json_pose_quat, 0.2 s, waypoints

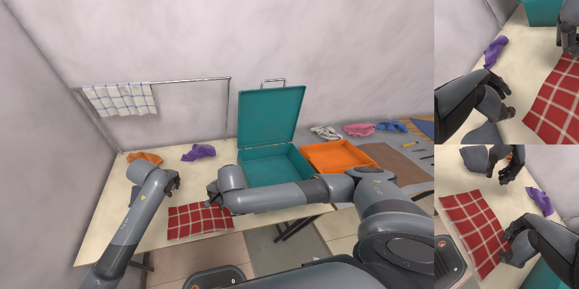R 371 -60 99, -30 -12 -95, 86 38 -32, 28, tips 17 25 123, 26 69 125, 6 69 125, -15 69 121. L 462 124 99, -21 8 -98, -90 39 22, 28, tips 16 -25 124, 26 -69 125, 6 -69 125, -15 -69 121. Base. Head -10 45. Camera 130 -14 682, 70 -12 -71, -17 -98 0
{"right": {"position": [0.371, -0.060, 0.099], "rotation": [0.093, -0.538, -0.826, 0.136], "gripper": 0.028, "thumb": [0.017, 0.025, 0.123], "index": [0.026, 0.069, 0.125], "middle": [0.006, 0.069, 0.125], "ring": [-0.015, 0.069, 0.121]}, "left": {"position": [0.462, 0.124, 0.099], "rotation": [0.065, 0.547, -0.830, -0.091], "gripper": 0.028, "thumb": [0.016, -0.025, 0.124], "index": [0.026, -0.069, 0.125], "middle": [0.006, -0.069, 0.125], "ring": [-0.015, -0.069, 0.121]}, "base": [0.000, 0.000, 0.000], "head": [-0.174, 0.786]}

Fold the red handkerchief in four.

{"right": {"position": [0.361, -0.037, 0.096], "rotation": [0.074, -0.433, -0.888, 0.137], "index": [0.025, 0.068, 0.125], "middle": [0.006, 0.068, 0.125], "ring": [-0.014, 0.069, 0.121]}, "left": {"position": [0.453, 0.127, 0.093], "rotation": [0.052, 0.438, -0.893, -0.087], "index": [0.025, -0.068, 0.125], "ring": [-0.014, -0.068, 0.121]}}
